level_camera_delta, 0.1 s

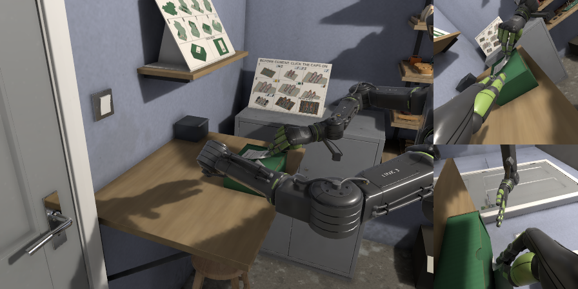R 196 487 1045, -78 59 22, -56 -51 -65, 0, tips 14 41 123, 24 49 125, 7 51 125, -10 41 60, -22 40 54. L 55 519 849, 7 98 21, -27 22 -94, 29, tips 56 -104 74, 27 -144 96, 4 -154 102, -18 -145 98, -40 -123 85. Base. Camera 1515, 1 41 91, 100 -1 0

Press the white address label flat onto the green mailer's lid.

R500500500500500500501t501500500i499499500m500499499r500500499l500500500 L508506535500504500499t500500500m500501500r500501499l501500500 B500500500
